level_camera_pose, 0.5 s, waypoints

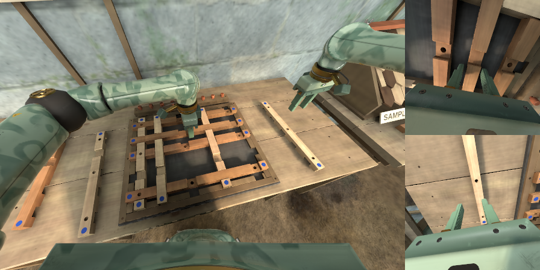R 365 353 392, 0 100 0, -95 0 -31, 43. L -51 433 337, 0 100 0, -24 0 97, 40. Base. Head 0 54. Camera 455, 0 81 59, 100 0 0
R591588348500600500405500469043 L487608334500600500476500597040 B500500500 E500500

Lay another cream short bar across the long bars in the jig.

L487601334500600500476500597040 E499501
